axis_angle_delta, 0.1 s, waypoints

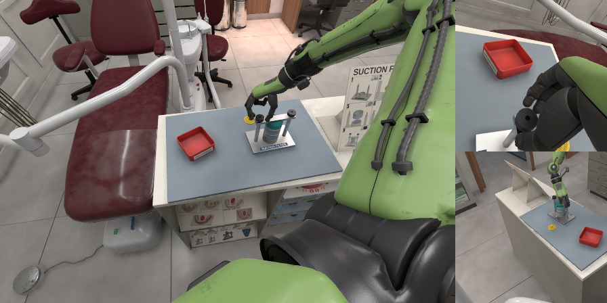R 477 -385 151, -15 12 -98, 77 64 -4, 35, tips 15 22 125, 24 72 125, 6 72 125, -10 40 66. Base. Camera 113 -38 627, 50 -30 -81, -52 -86 0

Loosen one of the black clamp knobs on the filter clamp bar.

position: 0.0 0.0 -0.1; rotation: -0.12 -0.14 0.98 1.0; gripper: 2.5; thumb: 0.0 0.6 -0.1; index: 0.0 -0.4 0.0; middle: 0.0 -0.4 0.0; ring: 0.0 0.0 0.0
base: 0.0 0.0 0.0
